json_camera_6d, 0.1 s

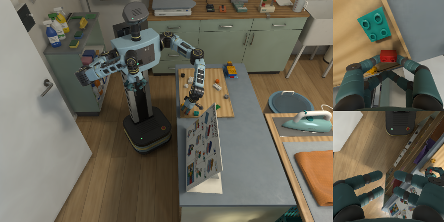R -177 -129 1316, 3 66 75, 86 -39 31, 19, tips 19 -18 109, 19 17 109, -19 17 109, -19 -17 109. L 132 -8 1535, -26 50 83, -51 65 -56, 25, tips 19 20 130, 19 -21 131, -19 -6 126, -19 4 126. Base. Camera 2037, -3 -66 -75
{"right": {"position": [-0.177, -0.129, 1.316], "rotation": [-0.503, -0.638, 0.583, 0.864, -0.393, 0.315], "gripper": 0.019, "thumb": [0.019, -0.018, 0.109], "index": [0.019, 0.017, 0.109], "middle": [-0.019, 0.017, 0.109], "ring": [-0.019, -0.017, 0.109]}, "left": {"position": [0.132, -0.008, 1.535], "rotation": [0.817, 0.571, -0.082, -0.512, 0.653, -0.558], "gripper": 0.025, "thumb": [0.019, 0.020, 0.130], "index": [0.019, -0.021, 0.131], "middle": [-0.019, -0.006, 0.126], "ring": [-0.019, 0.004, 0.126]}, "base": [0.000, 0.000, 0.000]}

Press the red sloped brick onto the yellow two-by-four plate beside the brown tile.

{"right": {"position": [-0.177, -0.129, 1.316], "rotation": [-0.503, -0.638, 0.583, 0.864, -0.392, 0.316], "gripper": 0.019, "thumb": [0.019, -0.018, 0.109], "index": [0.019, 0.017, 0.109], "middle": [-0.019, 0.017, 0.109], "ring": [-0.019, -0.018, 0.109]}, "left": {"position": [0.137, -0.033, 1.520], "rotation": [0.810, 0.580, -0.091, -0.524, 0.643, -0.559], "gripper": 0.010, "thumb": [0.019, -0.004, 0.120], "index": [0.019, 0.015, 0.111], "middle": [-0.019, 0.014, 0.114], "ring": [-0.019, -0.016, 0.113]}, "base": [0.000, 0.000, 0.000]}
